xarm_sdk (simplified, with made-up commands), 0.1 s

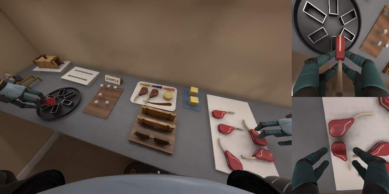R 260 -552 82, 0 0 -100, 34 94 0, 59, tips 19 -38 131, 19 38 131, -19 38 131, -19 -38 131. L 407 541 122, 10 -27 -96, 22 -93 29, 16, tips 19 15 130, 19 -17 130, -19 -6 130, -19 5 130. Base. Head 0 52. Camera 127 0 530, 62 0 -78, 0 -100 0
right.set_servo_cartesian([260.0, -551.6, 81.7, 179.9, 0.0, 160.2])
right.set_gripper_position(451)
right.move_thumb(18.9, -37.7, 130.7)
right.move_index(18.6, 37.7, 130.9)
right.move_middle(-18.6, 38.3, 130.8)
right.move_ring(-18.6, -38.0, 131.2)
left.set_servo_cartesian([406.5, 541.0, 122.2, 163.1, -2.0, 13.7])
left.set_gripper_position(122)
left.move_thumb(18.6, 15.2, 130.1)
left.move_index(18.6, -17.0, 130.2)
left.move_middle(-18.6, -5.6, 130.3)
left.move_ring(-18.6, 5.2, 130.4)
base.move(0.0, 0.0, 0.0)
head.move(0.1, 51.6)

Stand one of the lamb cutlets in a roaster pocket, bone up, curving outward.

right.set_servo_cartesian([260.0, -552.2, 80.0, 179.9, -0.1, 160.5])
right.set_gripper_position(456)
right.move_thumb(18.9, -37.9, 130.8)
right.move_index(18.6, 38.9, 130.8)
right.move_middle(-18.6, 38.0, 130.8)
right.move_ring(-18.6, -38.7, 131.2)
left.set_servo_cartesian([404.0, 541.0, 118.4, 163.1, -2.1, 13.7])
left.set_gripper_position(9)
left.move_thumb(18.6, 6.5, 127.1)
left.move_index(18.6, -2.1, 124.5)
left.move_middle(-18.6, 10.0, 122.5)
left.move_ring(-18.6, -10.4, 122.5)
base.move(-0.3, -0.1, 0.0)
head.move(0.3, 51.7)
